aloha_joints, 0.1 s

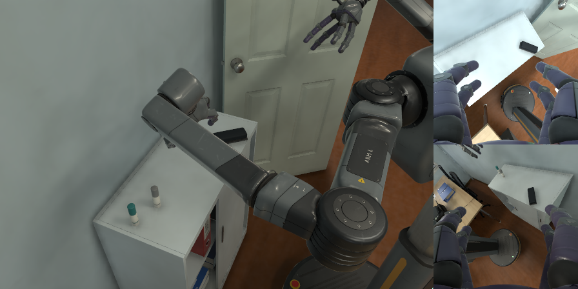R joints 55 40 -37 111 112 -88 79, 553 7 1298, -22 76 -62, 92 -5 -40, 151, tips 22 -87 176, 22 87 176, -22 87 176, -22 -87 176. L joints 91 139 -87 115 -66 70 -107, 360 589 1235, 52 -18 -83, 11 -96 27, 112, tips 22 69 176, 22 -63 176, -22 -63 176, -22 63 176. Torso joints 796. Camera -398 800 1883, 68 -27 -68, -37 -93 0
[1.594, 2.423, -1.523, 2.000, -1.148, 1.216, -1.870, 0.74, 0.022, 0.069, 0.176, 0.022, -0.063, 0.176, -0.022, -0.063, 0.176, -0.022, 0.063, 0.176, 0.968, 0.702, -0.649, 1.936, 1.950, -1.527, 1.373, 1.00, 0.022, -0.087, 0.176, 0.022, 0.087, 0.176, -0.022, 0.087, 0.176, -0.022, -0.087, 0.176, 0.796]

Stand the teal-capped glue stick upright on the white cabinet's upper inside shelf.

[1.691, 2.450, -1.712, 1.888, -1.045, 1.155, -2.034, 0.63, 0.022, 0.061, 0.176, 0.022, -0.052, 0.176, -0.022, -0.052, 0.176, -0.022, 0.052, 0.176, 0.968, 0.702, -0.649, 1.937, 1.950, -1.527, 1.372, 1.00, 0.022, -0.087, 0.176, 0.022, 0.087, 0.176, -0.022, 0.087, 0.176, -0.022, -0.087, 0.176, 0.796]
